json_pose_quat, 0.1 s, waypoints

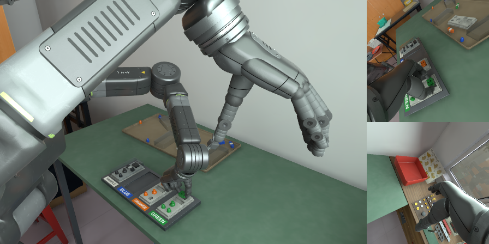R 580 -180 472, 0 0 -100, 100 0 0, 96, tips 15 -12 123, 21 106 124, 4 106 125, -13 107 122, -28 104 102. L 402 199 42, 14 8 -99, 79 -61 6, 12, tips 15 -29 124, 15 -66 125, 6 -45 63, -10 -43 56, -22 -42 51. Base. Camera 529 -522 661, -14 88 -45, 99 14 -3
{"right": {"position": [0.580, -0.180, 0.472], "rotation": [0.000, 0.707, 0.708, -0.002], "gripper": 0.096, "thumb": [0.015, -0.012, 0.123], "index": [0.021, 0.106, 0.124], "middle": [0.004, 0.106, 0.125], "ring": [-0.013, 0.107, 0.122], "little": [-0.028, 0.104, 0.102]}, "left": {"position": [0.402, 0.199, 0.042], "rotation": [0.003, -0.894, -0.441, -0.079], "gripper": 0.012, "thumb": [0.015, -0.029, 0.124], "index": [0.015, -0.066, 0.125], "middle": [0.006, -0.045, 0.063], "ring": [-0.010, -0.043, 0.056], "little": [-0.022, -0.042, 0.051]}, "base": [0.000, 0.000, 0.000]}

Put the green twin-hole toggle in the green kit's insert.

{"right": {"rotation": [-0.001, 0.707, 0.707, -0.001]}, "left": {"position": [0.405, 0.200, 0.038], "rotation": [0.016, -0.897, -0.441, 0.014], "gripper": 0.000, "thumb": [0.016, -0.039, 0.121], "index": [0.016, -0.056, 0.123], "little": [-0.021, -0.042, 0.050]}, "base": [0.001, 0.000, -0.001]}
